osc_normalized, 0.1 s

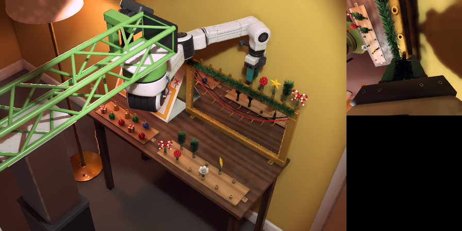R 939 -64 426, 0 0 -100, 100 0 0, 37. Base. Camera -389 -743 1545, 55 48 -69, 65 -76 0

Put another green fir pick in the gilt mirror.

[0.000, 0.000, 0.000, 0.000, 0.000, 0.000, -0.32, 0.000, 0.000, 0.000]
